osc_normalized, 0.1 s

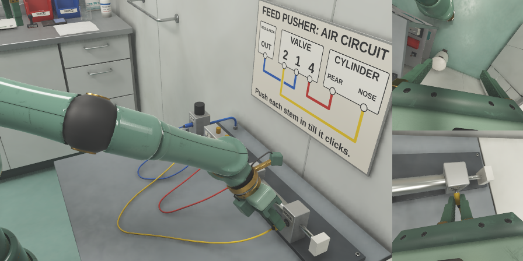R 574 -616 72, 43 -39 -81, -20 -92 34, 12. L 350 358 365, 0 0 -100, 0 100 0, 110. Base. Camera 62 -979 680, 53 67 -52, 79 -62 0

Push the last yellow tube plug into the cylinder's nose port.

[0.022, -0.008, 0.000, 0.000, 0.000, 0.000, 0.99, 0.000, 0.000, 0.000, 0.000, 0.000, 0.000, -1.00, 0.000, 0.000, 0.000]
